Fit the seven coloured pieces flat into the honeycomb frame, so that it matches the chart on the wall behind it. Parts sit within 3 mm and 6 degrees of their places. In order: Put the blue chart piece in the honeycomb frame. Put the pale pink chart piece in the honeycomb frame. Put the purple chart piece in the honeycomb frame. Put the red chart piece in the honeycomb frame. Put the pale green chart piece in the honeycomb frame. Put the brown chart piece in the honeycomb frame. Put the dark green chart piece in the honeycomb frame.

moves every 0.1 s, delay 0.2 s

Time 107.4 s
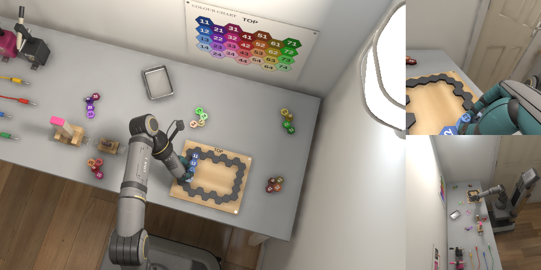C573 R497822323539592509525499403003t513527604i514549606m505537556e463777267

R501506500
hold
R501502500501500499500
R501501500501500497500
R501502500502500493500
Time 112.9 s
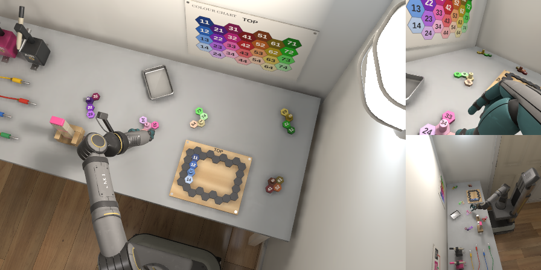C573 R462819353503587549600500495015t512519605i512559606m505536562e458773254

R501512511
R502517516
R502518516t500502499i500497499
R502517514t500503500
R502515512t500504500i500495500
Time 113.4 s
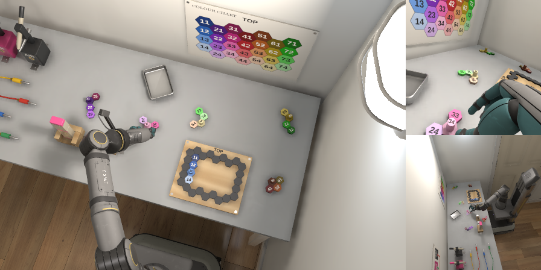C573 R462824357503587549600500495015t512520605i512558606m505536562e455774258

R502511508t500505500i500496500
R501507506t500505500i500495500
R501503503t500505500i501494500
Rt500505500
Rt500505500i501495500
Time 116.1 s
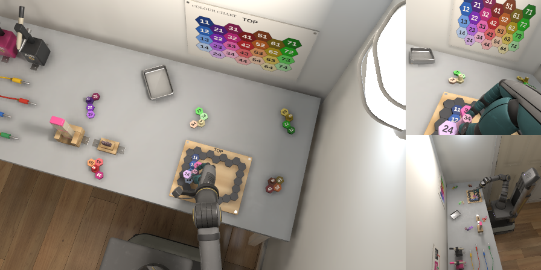C573 R505817318456587524548500588002t512528605i513549606m506537555e513801207

hold
R501501500499500499500
hold
hold
hold
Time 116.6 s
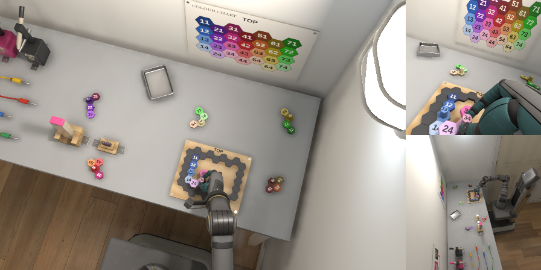C573 R507820315456587522544500590002t512528605i513549606m506537555e514805206

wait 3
R499499501
hold
R500500501
hold
hold
R499503501496500496500t502507498
R498506502492501492500
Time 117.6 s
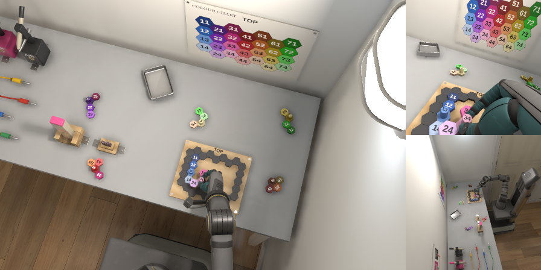C573 R507820315456587522544500590002t512528605i513549606m506537555e514804206

R497508503488502489500
R498508503488502489500
R499508503492501492500
R500508502
R500506501
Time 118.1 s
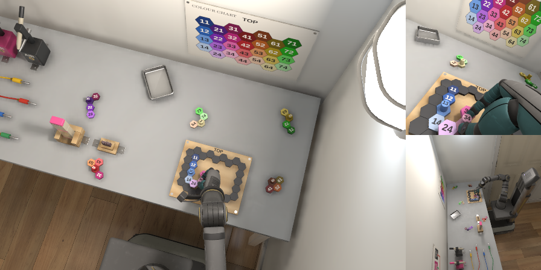C573 R506823316468594510546506588002t513528605i513549606m506537555e510796211

R500505500
R500503501501500501500e503504499
R500502502502500502500e504506498
R500502501505500505500e506512493
R501502499508500507500
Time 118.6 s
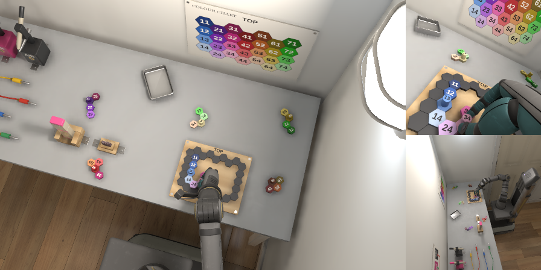C573 R506825316469595509546507588002t513528605i513549606m506537555e511796210

R502503497510500509500
R502503497510500508500
R502503498508500507500
R502502499506500505500
hold
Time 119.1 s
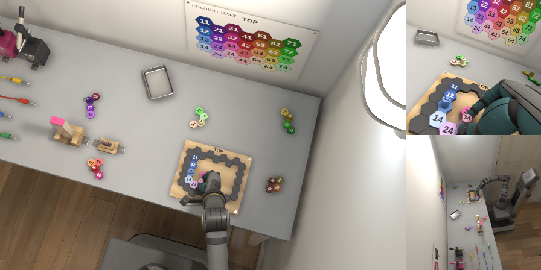C573 R507826315459589521546500589002t513528605i513549606m506537555e513804204

hold
hold
R500500501498500499500
R500499502497500498500
R499499502497500498500
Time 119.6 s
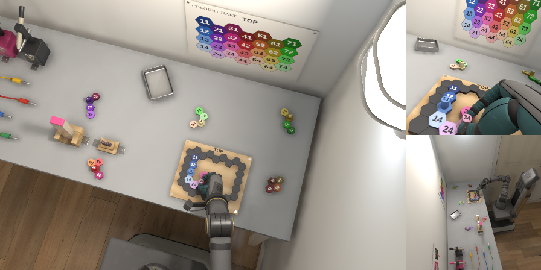C573 R507827315456586524546498589002t513528605i513549606m506537555e513806204

hold
R500500500502500501500
R501501500504500503500
R501502499505500504500
R501502499505500504500
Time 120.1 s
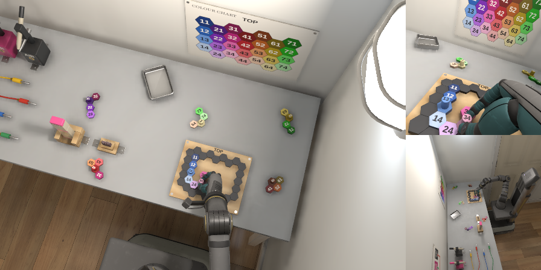C573 R507826315457587523546499589002t513528605i513549606m506537555e513806204

hold
hold
hold
R501502500501500501500
R501503500502500502500t500505499i501494498
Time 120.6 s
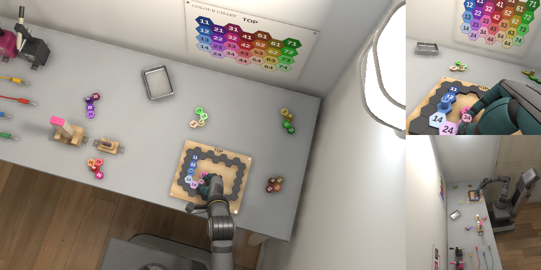C573 R507827315453584528546496589002t513528605i513549606m506537555e514809202

Rt500502500i500498500
R500500501t500499500i500501500
Rt500499500i500501500
Rt500498500i500502500
Rt500498500i499503500
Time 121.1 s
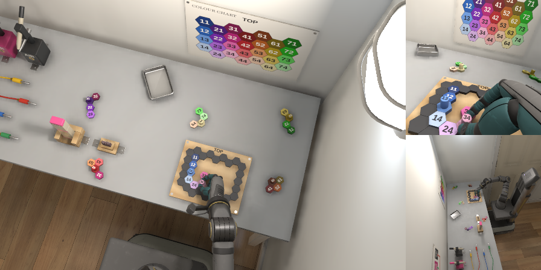C573 R507827315452583529546495589004t513527605i513551606m506537555e514810201

Rt500495499i499506499m500500501
Ri500506499m500500502
hold
Rt500499500i500502500m500500502
Rm500500502e495493499
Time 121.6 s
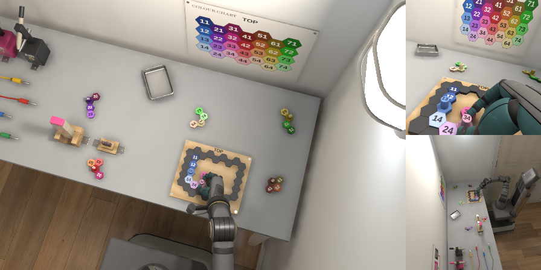C573 R507827315452583529546495589012t513522604i513556605m506537556e514810201

R500500500e484480497
Ri500499500m500500502e473467497
Re467461500
Rm500500502e466462503
Re467466507
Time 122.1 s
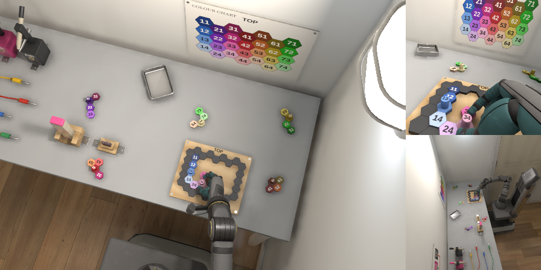C573 R507827315452583529546495589013t513521604i513558605m506537559e506800200

Rm500500502e467469509
Re468471512
Rm499500502e468473514
Re471477515
Rm500500501
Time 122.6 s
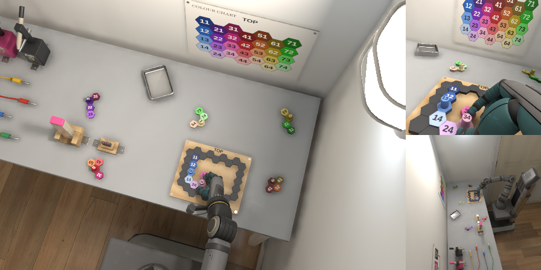C573 R507827315452583529546495589012t513521604i513557605m506536561e491785205

hold
hold
hold
R499488502t500498500i500502500
R496477505
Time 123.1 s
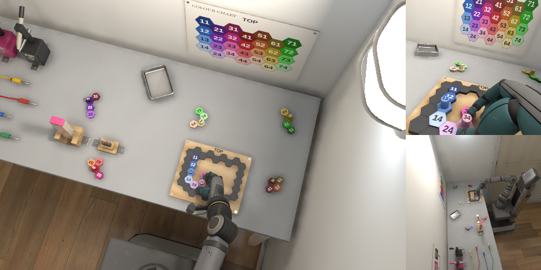C573 R507827315452583529546495589012t513521604i513557605m506536563e486782207

R488471511500498500500
R480473519500496500500
R469482529500492500500
R459490537499489500500
R452497543499486500500
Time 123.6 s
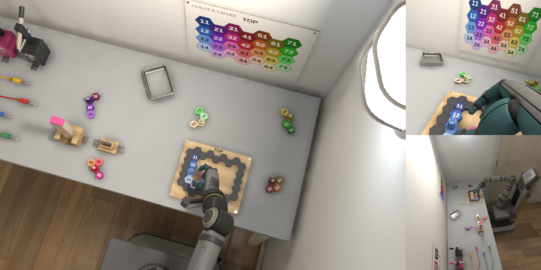C573 R500817321451583527542495591015t512519604i513559605m506536563e485779211

R448499546499485500500
R447500548500484500500
R448500547500484500500
R455500541500486500500
R463501534499489500500
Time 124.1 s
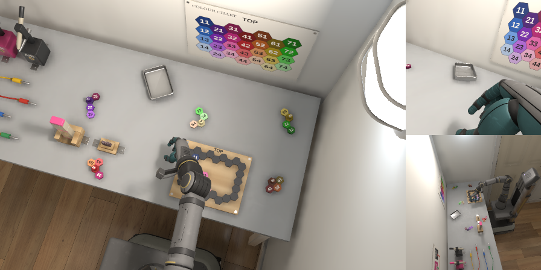C573 R476816341446583513519497598015t512519604i513559605m506536563e484773232

R468500529499491500500
R464497532500489500500e428504553
R456496539501487499500e429516560
R451501546501485500500e448526564
R448503549500484500500
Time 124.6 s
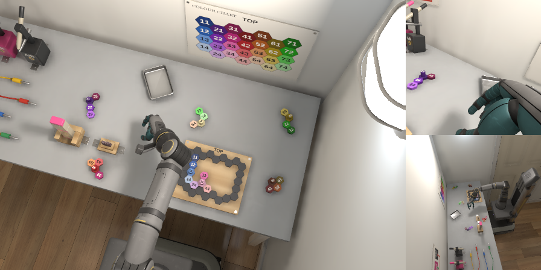C573 R458815356446584502500498600015t512519604i513559605m506536563e459773256

R448502548499484501500
R448501548499484501500
R452501544499486501500
R457502540500488501500
R467505530500492501500
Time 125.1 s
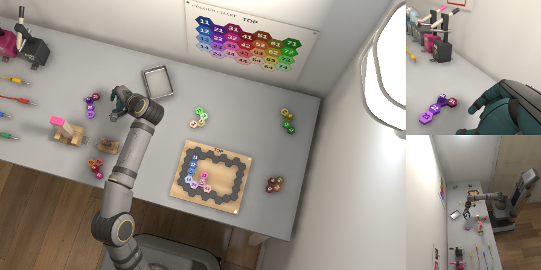C573 R434816377449585487475500597015t512519604i513559605m506536563e451790283

R477509521500495501500
R488508512
R496504506
hold
hold
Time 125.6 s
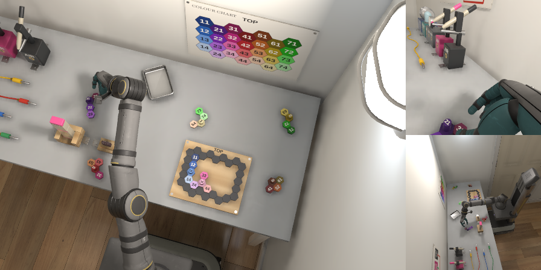C573 R423820386450585482466501594015t512519604i513559605m506536563e456804295

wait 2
R501499500
R500501500
R496506499
R491512498
R487516497
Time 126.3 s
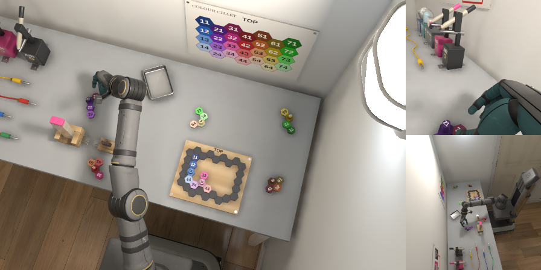C573 R423820386450585482467500594015t512519604i513559605m506536563e455803295

R487517496t500501500i500499500
R488515496t501505499i501495499m500500499
R490513496t500503500i500497500m499500500
R493509497t500504500i500496500
R495506498t500503500i500497500e492500496
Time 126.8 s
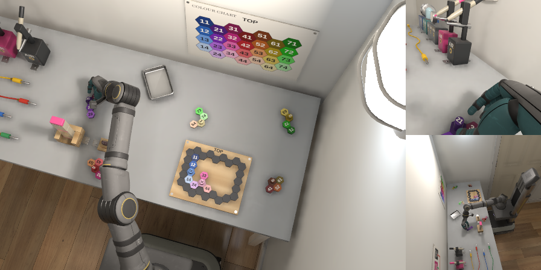C573 R417828384450585482467500594011t513522604i513556605m505536562e449801291

Rt500503500i500495500e495501498
Rt500503500i500496500m501500500
Rt500503500i500496500
Rt500503500i500495500
Rt500502500i500496500
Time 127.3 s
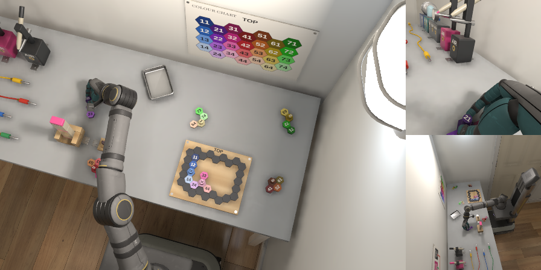C573 R415829384450585482467500594005t513526604i513551605m505536562e447800291

Rt500503499i500496499m500500499
Rt500506498i501495497m500500497
Ri501495498
Rt500508498i501493498m500500497
R501499499m500500497
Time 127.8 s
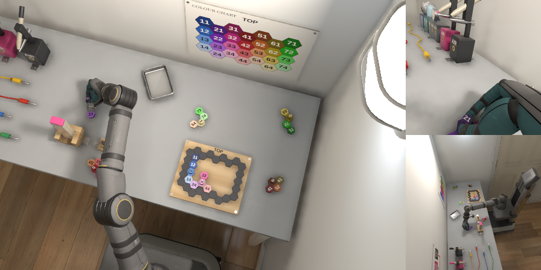C573 R415829384450585482467500594003t513527604i513549605m506536560e447801291

Rt501507499
Rm500500497
hold
hold
R503487500
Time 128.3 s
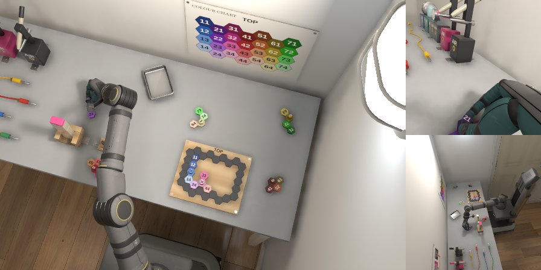C573 R415829384450585482467500594003t513527605i513549606m506537556e447800290

R505475499
R512466499501501500500
R521466497500502500500
R534475495500504501500
R546485492500506501500
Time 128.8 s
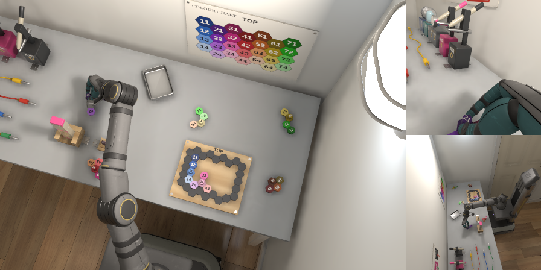C573 R419819383450585483468500595003t513527605i513549606m506537556e451799291

R556494485500508500500e501475480
R562498478500509500500e501473475
R564499471500509500500e502472471
R565499467500509500500e507473471
R564499464500509499500e510475471
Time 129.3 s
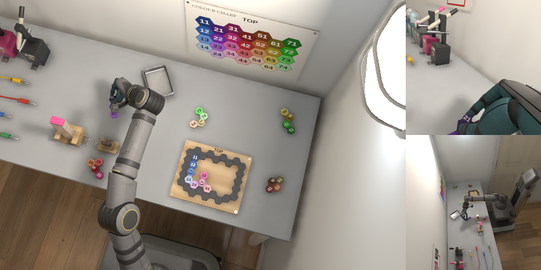C573 R444815376447584490480499598003t513527605i513549606m506537556e453788282

R563500463499510499500e512479473
R562500462499510499500e513482474
R561500461499509500500e514484475
R560500459500509500500e515485475
R559500457500509500500e516487475
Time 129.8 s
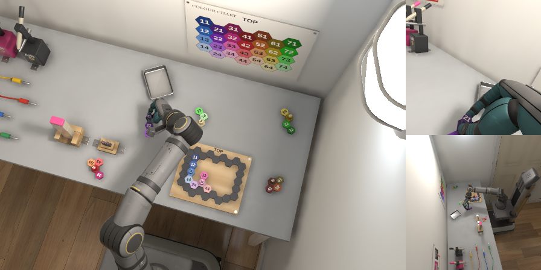C573 R472815360446584498495499600003t513527605i513549606m506537556e459779269

R556500455499510499500e516488473
R553500454499509499500e516489472
R546501456499508499500e516491472
R539504460499507500500e514493475
R528509470
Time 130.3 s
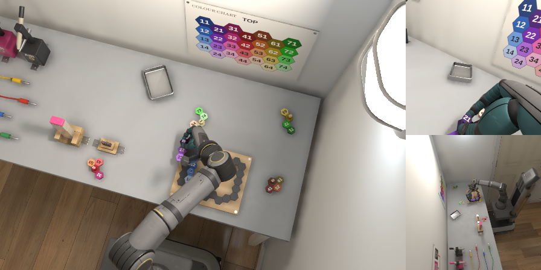C573 R498816340447584506510499600003t513527605i513549606m506537556e466773257

R519511480500502500500
R510509490
hold
hold
hold
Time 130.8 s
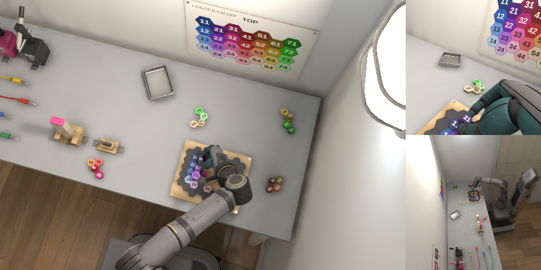C573 R506819331447584508514499599003t513527605i513549606m506537556e469772252

hold
hold
R500500501
hold
hold
R500500501
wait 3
R500503501495500497500
R499505501491500495500
R499507502488499493500
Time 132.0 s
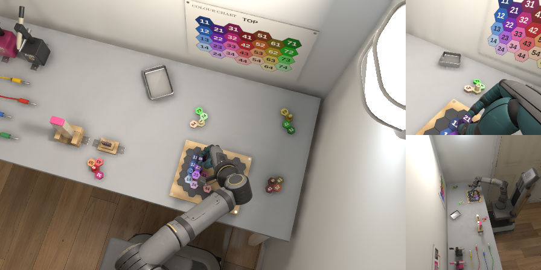C573 R506820331448585507514501599003t513527605i513549606m506537556e469772253

R499507502488499493500
R499507503488499493500
R499507503489499494500
R500507502492500496500
R500507501
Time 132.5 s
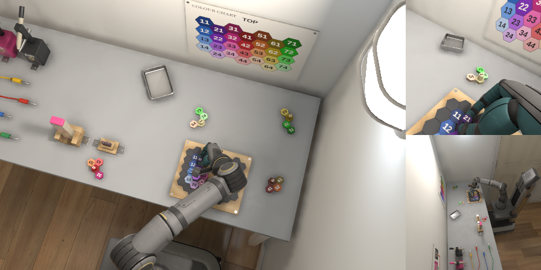C573 R505823332457590490514518598003t513527605i513549606m506537556e465774260

R500507500
R500506500
R500503501501500501500
R500501502503500502500
R501500501507500504500
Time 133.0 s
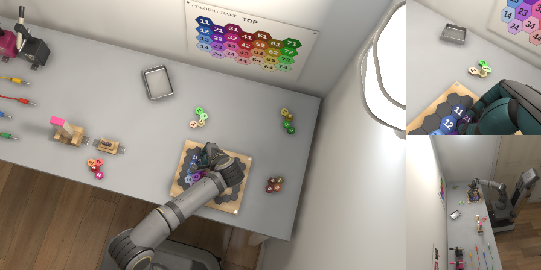C573 R505826332459590487514520597003t513527605i513549606m506537556e464774262

R502501498510500506500
R502501497512500507500
R503502497511500507500
R502501497509500506500
R502501498506500505500
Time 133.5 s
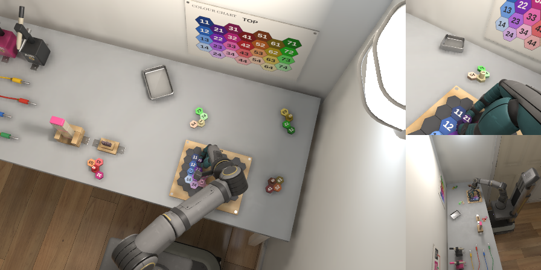C573 R506827332451587500513507599003t513527605i513549606m506537556e467773258

R501500499504500503500
hold
hold
hold
R501501500
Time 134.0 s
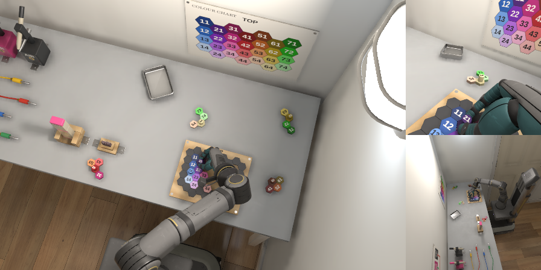C573 R506827331447585505512502599003t513527605i513549606m506537556e469773257

R501503500500500501500t502506499i501496499
R501502500t500502500i500499500
R500500500t500499500i500501500
Rt500498500
Rt500498500i500501500
Rt500498500i500502500
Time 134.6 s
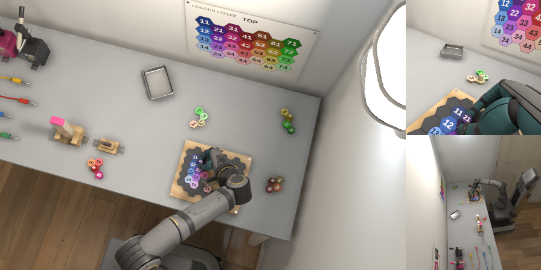C573 R506827331446584505512502599004t513526605i513550606m506537556e469773257

Rt500495500i499506500m500500501
Rt500496499m500500504
hold
Rm499500504
R500496501t500499500i500503499
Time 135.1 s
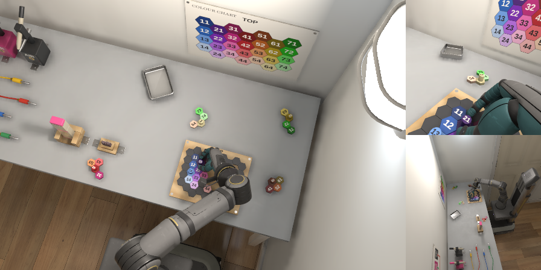C573 R506827331446584505512502599012t513522605i513556606m506536558e469773257

R498485502t500498500m500500502
R493476507500499500500i500502500m500500502e498498494
R484472515500497499500t500499500e496499498
R472476525500494499500e492502506
R460484535500491499500e488505515
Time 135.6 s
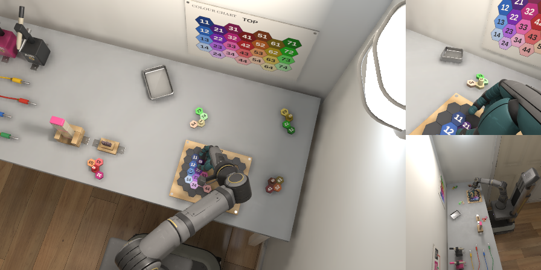C573 R504821333446584505512502599015t513520604i513559605m505536562e468772256

R450492539500488499500e486507520
R442497537501486498500e485506517
R436499528501485498500e486503507
R432500517501485498500e488499496
R431500505501486498500e492496486
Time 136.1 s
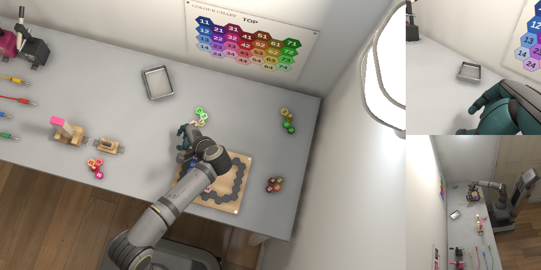C573 R483816347449586496495502600015t512519604i512559606m505536562e462775262

R431500493501486498500
R433499482501486499500
R437499471501486499500
R444500465501486499500
R452501464501487499500
